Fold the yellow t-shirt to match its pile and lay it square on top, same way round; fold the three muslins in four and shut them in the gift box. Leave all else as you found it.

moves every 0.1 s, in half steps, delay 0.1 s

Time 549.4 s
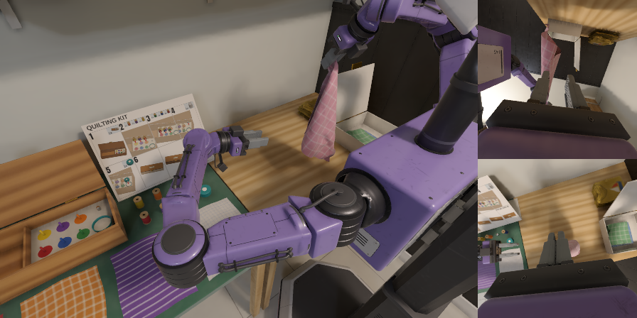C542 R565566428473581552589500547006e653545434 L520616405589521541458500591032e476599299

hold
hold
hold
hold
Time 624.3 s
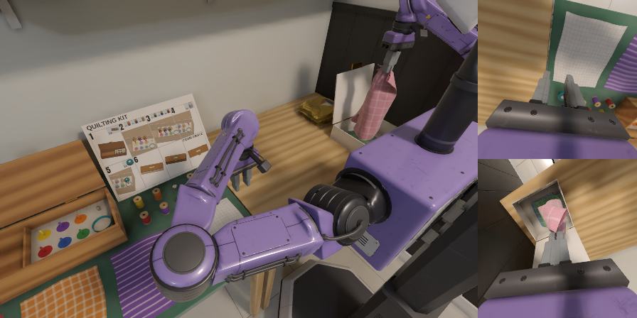C542 R636588468500600498405499470002e700573432 L501636370500600500416500446028e480587289

R457478472
R452480469
R448482467
R446486466
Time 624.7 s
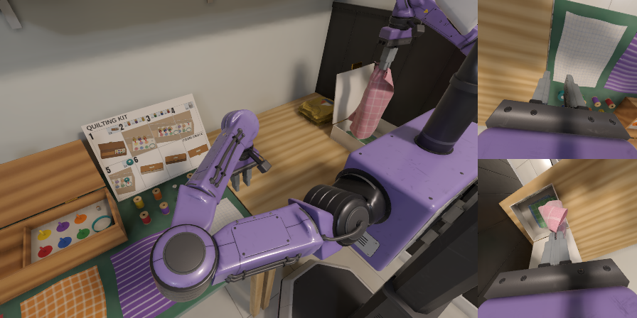C542 R629584464500600498404500471002e696568433 L501636370500600500416500446028e480587289

R446492466500500500500
R448500465e473484513
R448508463
R448516463
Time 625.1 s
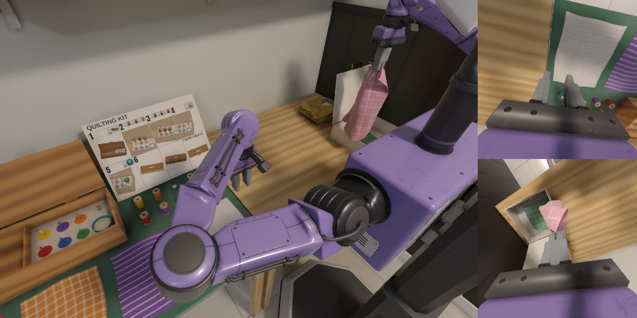C542 R620582457501600498404500471002e691563434 L501636370500600500416500446028e480587289

R450524467
R455530471
R465534478
R476540484
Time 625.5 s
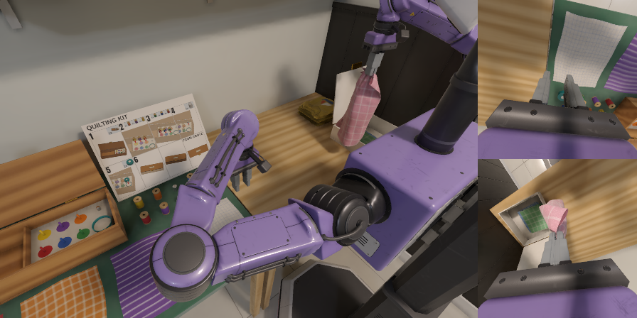C542 R613585453501600498404500471002e688562436 L501636370500600500416500446028e480587289

R485546490
R489554491
R491562495e504532516
R493564495e506536515
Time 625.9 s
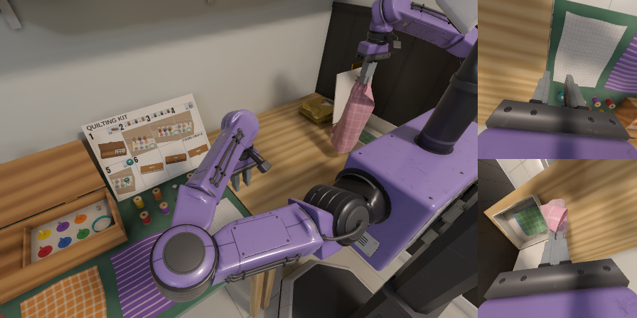C542 R610592451500600498404500471002e687565437 L501636370500600500416500446028e480587289

R496548498
R498528498
hold
hold
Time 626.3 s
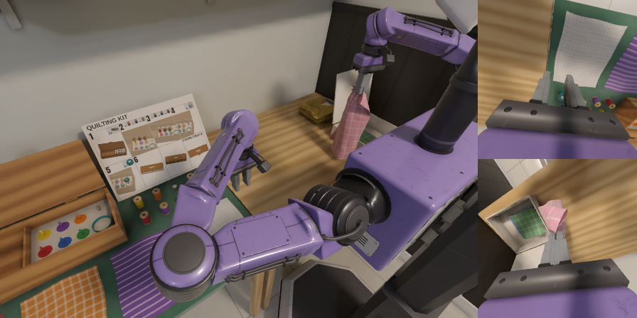C542 R609601450500600498404500471002e688569440 L501636370500600500416500446028e480587289

hold
hold
hold
hold
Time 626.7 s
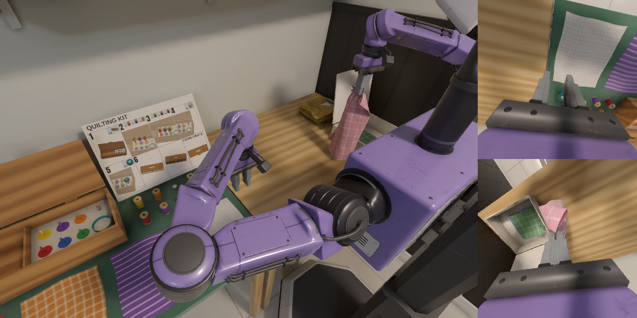C542 R609601450500600498404500471002e688569440 L501636370500600500416500446028e480587289

hold
hold
hold
hold
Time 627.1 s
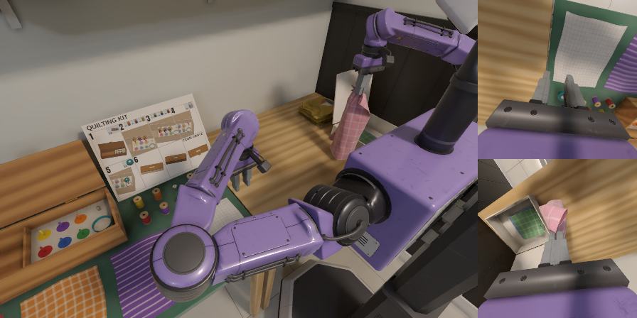C542 R609601450500600498404500471002e688569440 L501636370500600500416500446028e480587289

hold
hold
hold
hold
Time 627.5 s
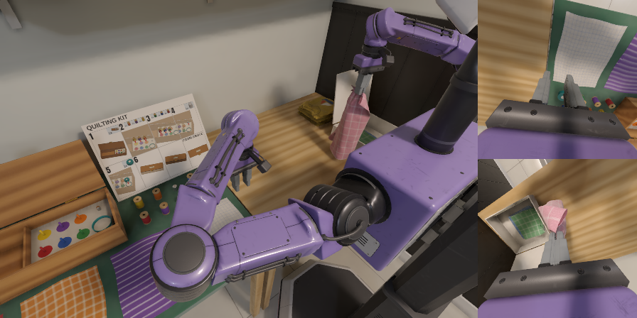C542 R609601450500600498404500471002e688569440 L501636370500600500416500446028e480587289

hold
hold
hold
hold
R507500505500504500500
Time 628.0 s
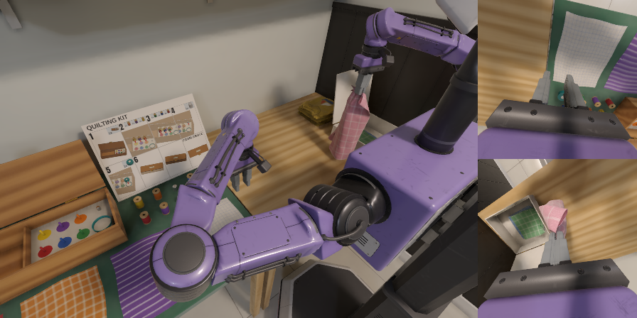C542 R609601450500600498404500471002e688569440 L501636370500600500416500446028e480587289

R513502509500508502500
R520504514500512502500
R524504514500514504500
R526506515498516502500
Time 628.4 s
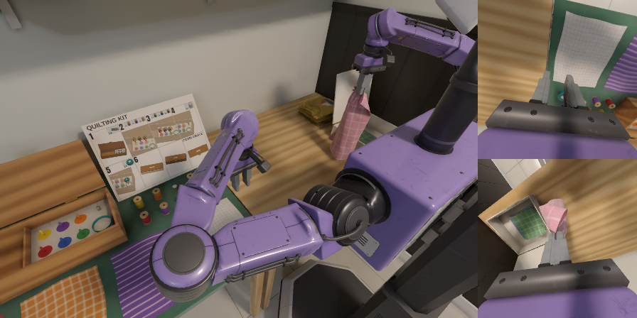C542 R610601451499600498403499475002e690570439 L501636370500600500416500446028e480587289

R528506517498516502500
R528508519498514502500
R530508521500514504500
R532510521500510504500
